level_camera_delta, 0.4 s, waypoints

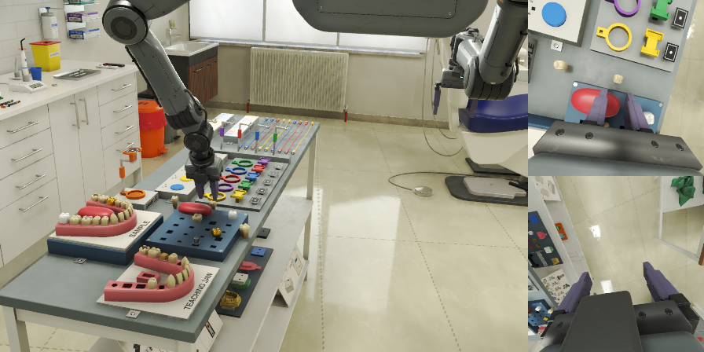R 576 385 1543, 0 100 0, 97 0 -24, 94. L -144 612 1405, 8 94 34, 98 -2 -18, 31. Base. Camera 690, 1 37 93, 100 -3 0

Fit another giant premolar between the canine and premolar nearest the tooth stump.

R500500500 L506499529504513501500 B500500500
